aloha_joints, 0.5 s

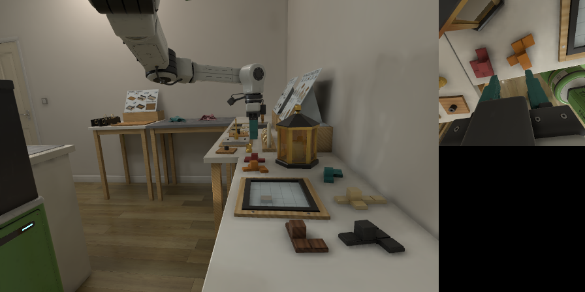R joints -111 75 91 74 -76 -86 37, 516 517 133, 0 -1 -100, -2 -100 1, 47. Torso joints 570. Base. Camera 544 -391 296, -18 96 -22, 98 17 -5
[-1.941, 1.304, 1.580, 1.295, -1.321, -1.494, 0.652, 0.50, 0.570, 0.000, 0.000, 0.000]

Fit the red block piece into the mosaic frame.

[-1.779, 1.272, 1.516, 0.858, -1.307, -1.414, 0.927, 0.50, 0.570, 0.000, 0.000, -0.001]
